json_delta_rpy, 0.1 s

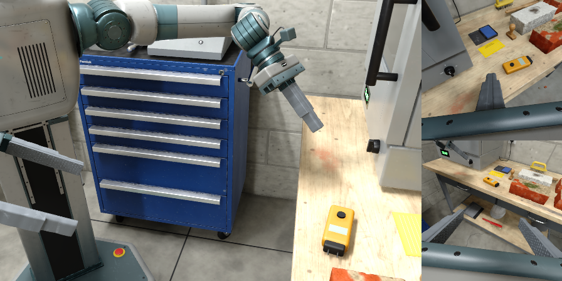R 565 -6 216, 28 80 -53, 93 -35 -5, 128. L 554 535 166, 71 22 -67, 33 -94 4, 0. Camera 1091 -73 615, -72 44 -53, 53 85 -1

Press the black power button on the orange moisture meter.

{"right": {"position": {"x": 0.0, "y": 0.1, "z": 0.0}}, "left": {"position": {"x": 7.5, "y": -1.3, "z": -3.4}, "rotation": {"roll": -0.2, "pitch": 0.5, "yaw": 0.2}}}
